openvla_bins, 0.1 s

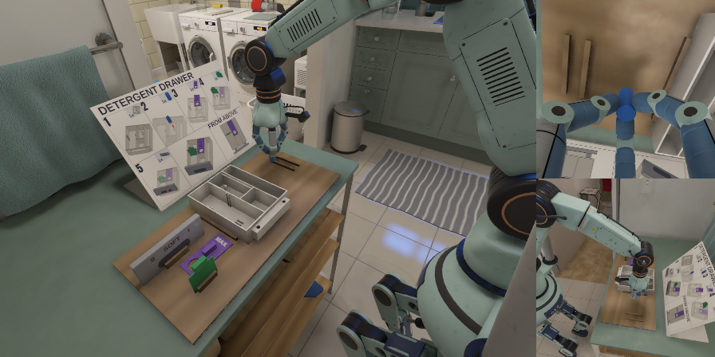R 10 -78 762, 6 77 64, -80 41 -43, 12, tips 0 -14 146, 13 8 146, -11 6 146. Base. Camera 1327, -5 -77 -63

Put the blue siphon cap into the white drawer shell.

112 134 120 129 134 133 1 128 128 127 128 128 128 129 127 127 128 128 128
